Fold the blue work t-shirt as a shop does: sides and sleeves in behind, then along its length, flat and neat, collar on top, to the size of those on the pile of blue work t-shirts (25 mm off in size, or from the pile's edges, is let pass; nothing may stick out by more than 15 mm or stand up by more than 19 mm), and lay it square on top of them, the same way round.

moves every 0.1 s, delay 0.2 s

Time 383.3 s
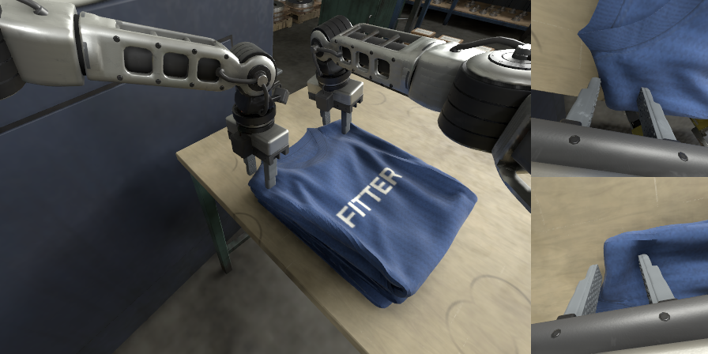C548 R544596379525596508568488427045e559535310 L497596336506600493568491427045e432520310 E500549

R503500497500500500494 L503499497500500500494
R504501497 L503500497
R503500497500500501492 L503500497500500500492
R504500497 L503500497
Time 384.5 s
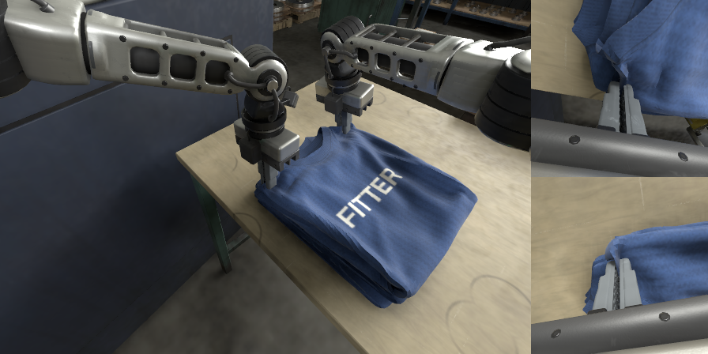C548 R548596375525597508568488427004e569533309 L501595332506600493568491428003e434519310 E500549

R501500500
hold
L500501500
hold
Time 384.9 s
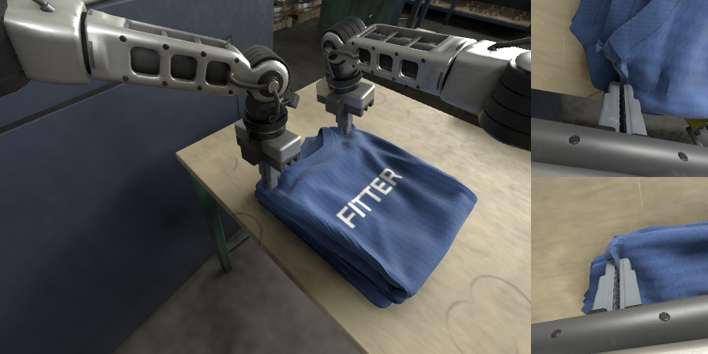C548 R548596375525597508568488427004e569533309 L501595332506600493568491428003e435519310 E500549

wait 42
R501497499 L501496499
R502493498501500501500 L502492498501501501500
R503489497 L503489497
R504486496501500501500 L504487496501500501500
R504485495501500501500 L504486495502499501500
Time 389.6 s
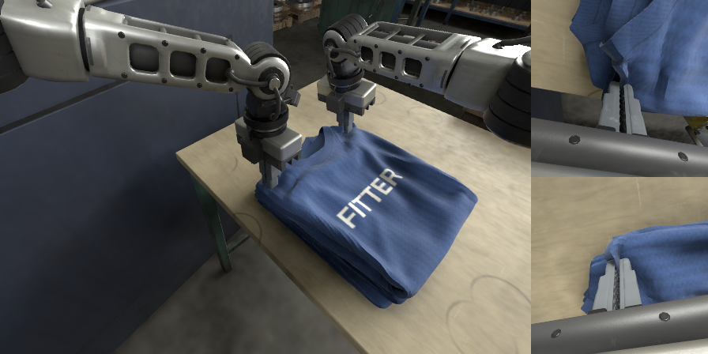C548 R548594374525597508568489427003e571533308 L502593331505600494568492427003e435518309 E500549

R505484494501500501500 L505485494e505486498
R507484493501500501500 L507484493501500501500
R509483492501500501500 L508483491501501502500
R510484490501500501500 L509483489
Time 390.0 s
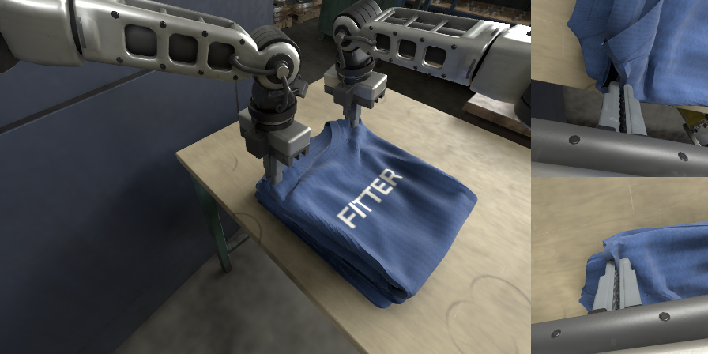C548 R550588372523597510568491427003e577529307 L504587329504600496569494427003e436513309 E500549

R510484488501500501500 L511484488501500501500
R511485487 L511486488
R512486487 L512487487
R511488488501500501500e517492491 L512488488
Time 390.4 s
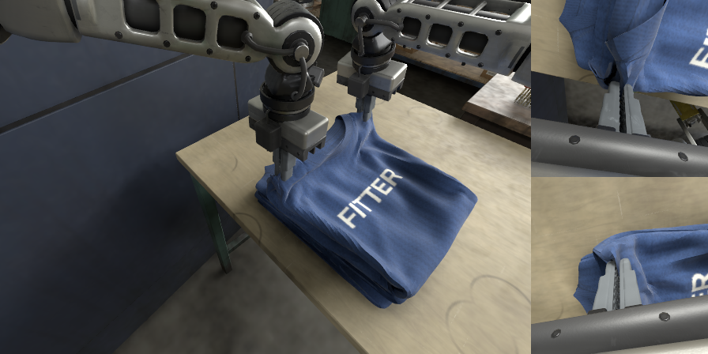C548 R554581368522597512568494427003e585526303 L508580325502600498568497427003e439508308 E500549

R510490488e516491490 L511489488501500500500
R510492489e513495492 L509491489
R508493491 L507493491500500501500
hold
